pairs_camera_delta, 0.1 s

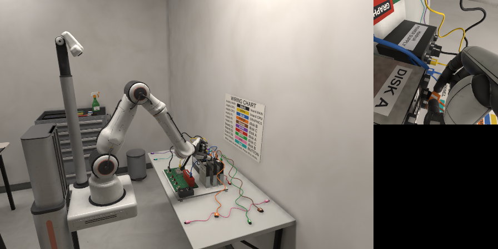R 151 203 1493, 85 34 41, -30 -32 90, 7, tips 24 46 156, 25 83 157, 9 64 89, -14 61 80, -31 60 72. Base. Camera 814, -1 -96 -29

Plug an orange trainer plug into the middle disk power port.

position x=-1 y=+3 z=+0 rotation rx=+4.9 ry=+0.6 rz=-0.4 grip=-7 thumb thumb_x=+6 thumb_y=+21 thumb_z=-11 index index_x=+3 index_y=-17 index_z=-9 middle middle_x=+0 middle_y=+0 middle_z=+0 ring ring_x=+0 ring_y=+0 ring_z=+0 little little_x=+0 little_y=+0 little_z=+0 | base forward=+0 left=+0 turn_left=+0.0
